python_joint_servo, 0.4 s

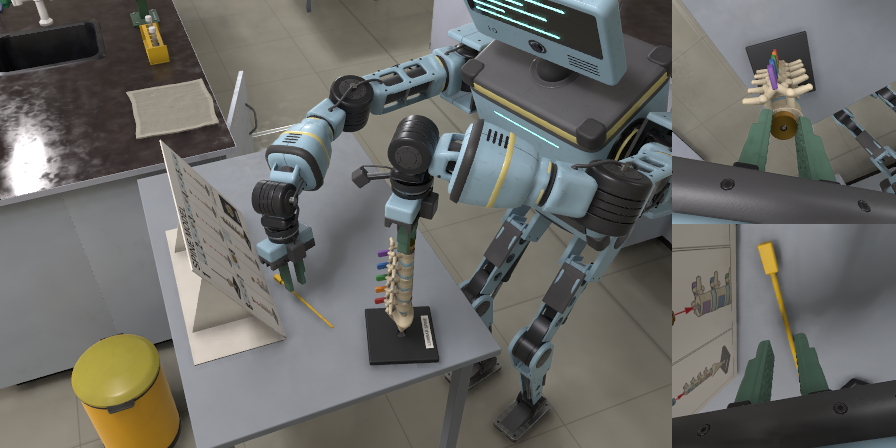R joints 117 14 -107 44 -65 75 112, 669 -139 54, -1 20 -98, -100 -7 -1, 22. L joints 137 15 -94 69 -70 99 -7, 561 77 274, -1 -1 -100, -89 -46 1, 24. Torso joints 419. Base. Camera 1137 655 1057, -44 -60 -67, -80 61 -2
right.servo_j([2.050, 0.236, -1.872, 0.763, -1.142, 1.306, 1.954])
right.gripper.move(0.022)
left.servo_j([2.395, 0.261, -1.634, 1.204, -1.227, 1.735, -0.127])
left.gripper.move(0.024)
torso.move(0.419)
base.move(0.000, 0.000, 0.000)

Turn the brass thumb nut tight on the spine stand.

right.servo_j([2.004, 0.241, -1.882, 0.782, -1.160, 1.255, 1.961])
left.servo_j([2.392, 0.266, -1.636, 1.216, -1.235, 1.725, -0.130])
left.gripper.move(0.000)
